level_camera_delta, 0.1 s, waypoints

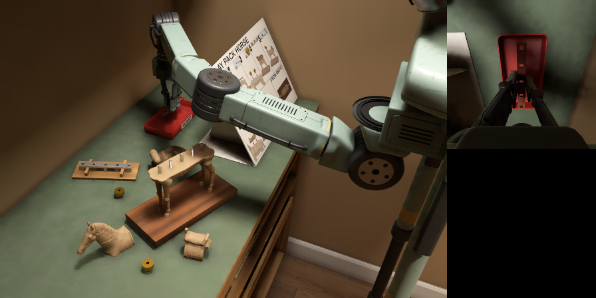R -144 716 1180, 1 100 -1, -90 1 43, 15. Base. Camera 792, 1 60 80, 100 -2 0

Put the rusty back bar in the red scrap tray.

R501508513501496500494 B500500500
